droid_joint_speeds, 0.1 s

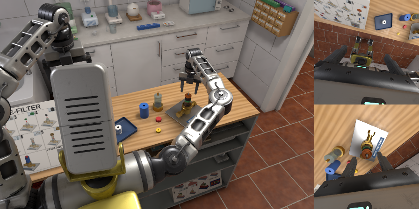R joints 117 63 -115 63 101 -95 32, 475 -509 164, 1 0 -100, -56 -83 0, 60. L joints 161 0 -125 58 -16 110 -132, 341 13 464, 0 0 -100, 0 -100 0, 110. Torso joints 406. Base. Camera -332 -29 931, 68 -26 -68, -35 -94 1

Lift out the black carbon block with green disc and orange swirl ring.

[-0.06, 0.03, 0.00, 0.03, -0.01, 0.07, 0.01, 0.46, 0.00, 0.00, 0.00, -0.01, 0.00, 0.00, 0.00, 0.00, -0.001, 0.000, 0.000, 0.00]
